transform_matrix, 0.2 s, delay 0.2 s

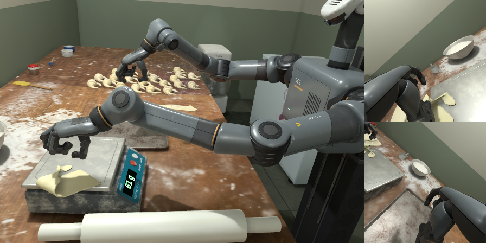R 709 -242 242, 0 0 -100, 100 3 0, 27, tips 17 16 108, 27 76 109, 6 44 75, -13 40 67. L 868 175 176, 34 5 -94, -93 -13 -34, 24, tips 17 -18 108, 26 -74 109, 6 -44 75, -13 -40 67. Camera 657 804 590, -13 -89 -44, -99 11 7
right matrix: -0.035 0.999 -0.001 0.709 0.999 0.035 -0.003 -0.242 -0.003 -0.001 -1.000 0.242; gripper: 0.027; thumb: 0.017 0.016 0.108; index: 0.027 0.076 0.109; middle: 0.006 0.044 0.075; ring: -0.013 0.040 0.067
left matrix: 0.138 -0.932 0.336 0.868 -0.990 -0.129 0.048 0.175 -0.001 -0.340 -0.941 0.176; gripper: 0.024; thumb: 0.017 -0.018 0.108; index: 0.026 -0.074 0.109; middle: 0.006 -0.044 0.075; ring: -0.013 -0.040 0.067

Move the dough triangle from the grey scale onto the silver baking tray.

right matrix: -0.034 0.999 -0.001 0.709 0.999 0.034 -0.003 -0.242 -0.003 -0.002 -1.000 0.242; thumb: 0.017 0.016 0.107; middle: 0.006 0.044 0.074
left matrix: 0.138 -0.932 0.336 0.873 -0.990 -0.130 0.047 0.173 0.000 -0.339 -0.941 0.162; gripper: 0.018; thumb: 0.017 -0.023 0.108; index: 0.026 -0.069 0.109; middle: 0.006 -0.044 0.074
